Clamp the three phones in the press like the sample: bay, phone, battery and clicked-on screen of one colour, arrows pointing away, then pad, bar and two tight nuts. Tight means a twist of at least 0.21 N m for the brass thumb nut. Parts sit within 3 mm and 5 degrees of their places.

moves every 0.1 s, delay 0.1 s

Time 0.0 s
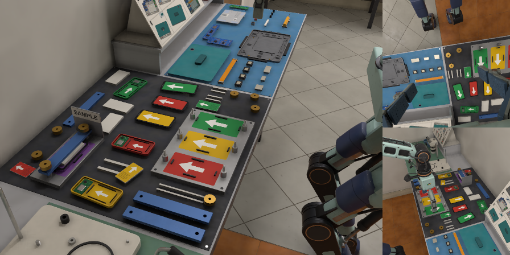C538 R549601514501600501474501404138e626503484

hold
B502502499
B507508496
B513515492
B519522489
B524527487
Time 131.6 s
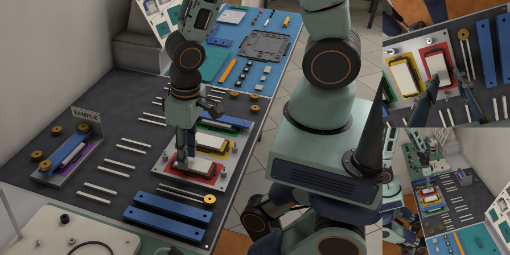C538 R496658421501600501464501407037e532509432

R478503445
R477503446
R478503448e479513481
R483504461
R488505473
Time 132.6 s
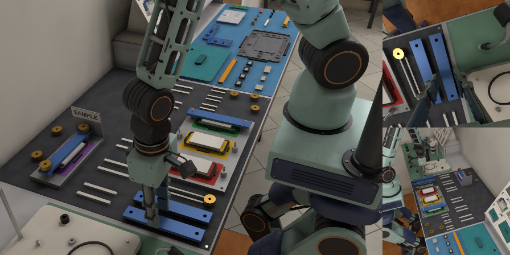C538 R482661385500600501464501407037e518518415

R494513503
R495515503
R499512502
R501507500
hold
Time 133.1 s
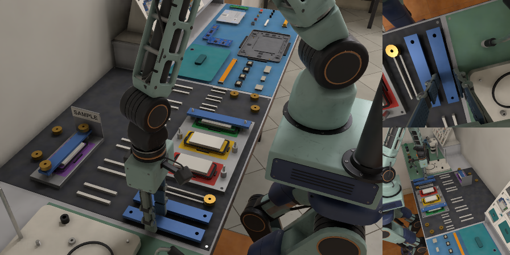C538 R480667386500600500464500407037e513521414

hold
hold
R500500500501500500485
hold
hold
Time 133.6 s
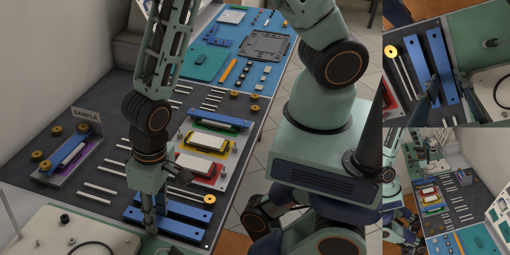C538 R480667386500600501464501407030e513521413

hold
hold
hold
R500500500500500501490
hold
R499500500500500500500
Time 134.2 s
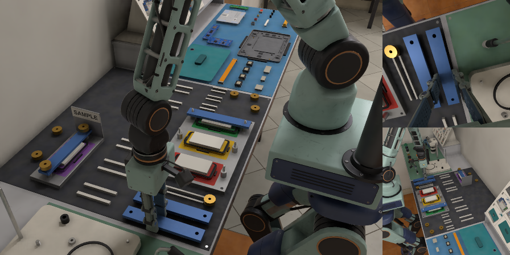C538 R480667386500600501464501407029e513521413

hold
hold
hold
hold
R502490503
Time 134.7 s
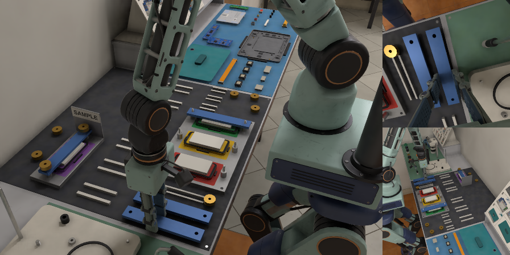C538 R480667386500600501464501407029e513521413

R504481509
R509481523
R513486535
R515489542
R516491542
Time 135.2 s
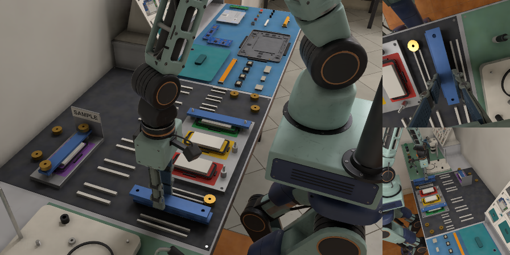C538 R485659400500600501464500407029e524514423

R517492543
R516492543
R516492543
R516493541
R513496532
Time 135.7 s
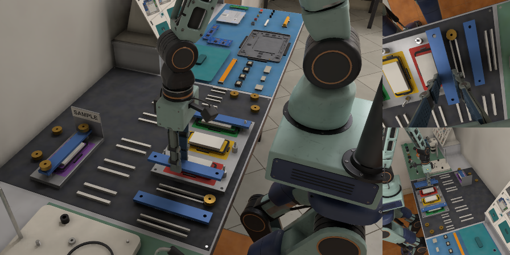C538 R494655421500600500464500407029e533509432

R509499522501500500500
R504501511
hold
hold
hold
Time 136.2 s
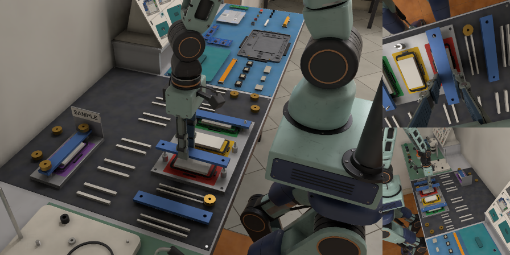C538 R497655429500600501464501407029e537507435

R501502499
R502505499500500499500
R502505499
R501504500
R501504500
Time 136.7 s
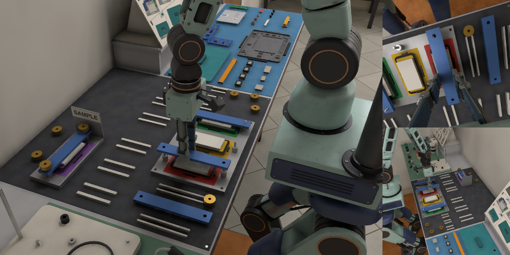C538 R497657429501600501464501407029e535508435

R500505500
hold
hold
hold
R500504500
